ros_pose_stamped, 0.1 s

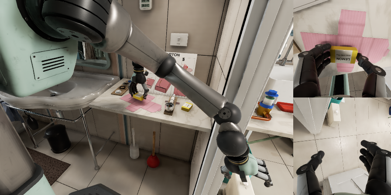R 273 -693 820, 31 -43 -85, 6 -88 47, 96, tips 0 -58 145, 23 56 147, 0 56 147, -23 56 147. L 526 -119 909, -2 0 -100, -21 -98 0, 65, tips 0 45 145, 23 -37 146, 0 -38 146, -23 -38 146. Base. Camera -168 -498 1326, 79 37 -49, 43 -90 0
right_pose: {position: {x: 0.2734, y: -0.6929, z: 0.8200}, orientation: {x: 0.959, y: 0.067, z: 0.145, w: 0.234}}
right_gripper: {position: 0.0956}
right_thumb: {thumb_x: 0.0000, thumb_y: -0.0578, thumb_z: 0.1452}
right_index: {index_x: 0.0230, index_y: 0.0558, index_z: 0.1465}
right_middle: {middle_x: 0.0000, middle_y: 0.0556, middle_z: 0.1465}
right_ring: {ring_x: -0.0230, ring_y: 0.0556, ring_z: 0.1465}
left_pose: {position: {x: 0.5265, y: -0.1187, z: 0.9087}, orientation: {x: 0.994, y: -0.107, z: -0.010, w: 0.001}}
left_gripper: {position: 0.0654}
left_thumb: {thumb_x: 0.0000, thumb_y: 0.0453, thumb_z: 0.1449}
left_index: {index_x: 0.0230, index_y: -0.0367, index_z: 0.1464}
left_middle: {middle_x: 0.0000, middle_y: -0.0378, middle_z: 0.1464}
left_ring: {ring_x: -0.0230, ring_y: -0.0375, ring_z: 0.1464}
base: {forward: 0.0000, left: 0.0000, turn_left: 0.000}

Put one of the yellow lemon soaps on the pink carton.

right_pose: {position: {x: 0.2733, y: -0.6930, z: 0.8204}, orientation: {x: 0.958, y: 0.066, z: 0.148, w: 0.238}}
right_gripper: {position: 0.0955}
right_thumb: {thumb_x: 0.0000, thumb_y: -0.0575, thumb_z: 0.1453}
right_index: {index_x: 0.0230, index_y: 0.0556, index_z: 0.1465}
right_middle: {middle_x: 0.0000, middle_y: 0.0553, middle_z: 0.1465}
right_ring: {ring_x: -0.0230, ring_y: 0.0554, ring_z: 0.1465}
left_pose: {position: {x: 0.5378, y: -0.1433, z: 0.9033}, orientation: {x: 0.994, y: -0.107, z: -0.005, w: 0.005}}
left_gripper: {position: 0.0504}
left_thumb: {thumb_x: 0.0000, thumb_y: 0.0343, thumb_z: 0.1441}
left_index: {index_x: 0.0230, index_y: -0.0300, index_z: 0.1457}
left_middle: {middle_x: 0.0000, middle_y: -0.0308, middle_z: 0.1457}
left_ring: {ring_x: -0.0230, ring_y: -0.0306, ring_z: 0.1456}
base: {forward: -0.0001, left: 0.0000, turn_left: 0.000}
